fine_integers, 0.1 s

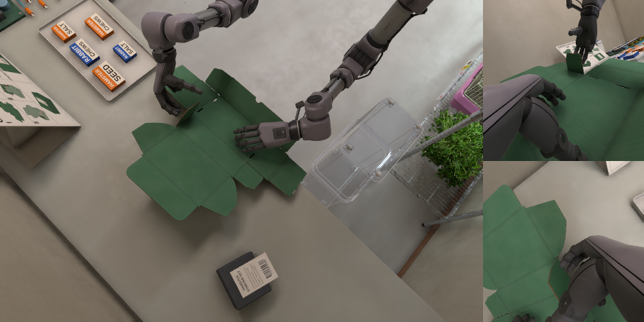R 641 -86 988, -6 88 -46, 63 -32 -70, 92, tips 15 -22 119, 24 84 125, 5 85 125, -14 88 122, -25 29 75. L 534 102 879, 27 -48 -83, -74 45 -50, 92, tips 17 7 124, 25 -100 125, 5 -100 125, -16 -101 121, -39 -98 105. Base. Camera 975 252 1961, -31 -10 -95, -64 76 13
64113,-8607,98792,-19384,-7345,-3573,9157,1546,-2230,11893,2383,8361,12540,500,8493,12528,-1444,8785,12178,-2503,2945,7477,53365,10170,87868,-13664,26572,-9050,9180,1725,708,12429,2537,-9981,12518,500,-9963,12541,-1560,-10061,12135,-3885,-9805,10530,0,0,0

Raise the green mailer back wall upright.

65491,-10262,94845,-18055,-7672,-2906,9161,1533,-2231,11893,2436,8365,12543,500,8419,12542,-1471,8761,12186,-2495,2943,7466,53710,10037,86648,-13324,26572,-9211,7628,234,-270,12497,2507,-9995,12515,500,-9906,12544,-1468,-9446,12247,-3925,-9786,10536,-10,-3,-1
